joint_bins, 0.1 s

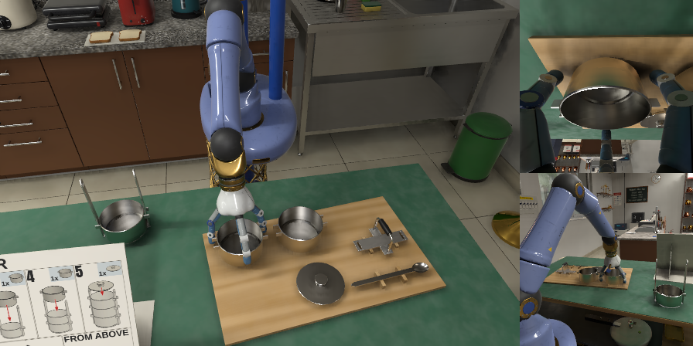R joints 17 32 7 99 4 30 -79, 611 -91 44, 34 3 -94, 41 89 18, 134, tips 0 -75 146, 65 38 147, -65 37 147. Torso joints 496. Base. Camera 1197 -156 800, -73 14 -67, 19 98 0

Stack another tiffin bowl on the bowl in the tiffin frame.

128 128 128 128 128 128 128 239 128 130 128 127 128 128 129 127 128 128 128 128 128
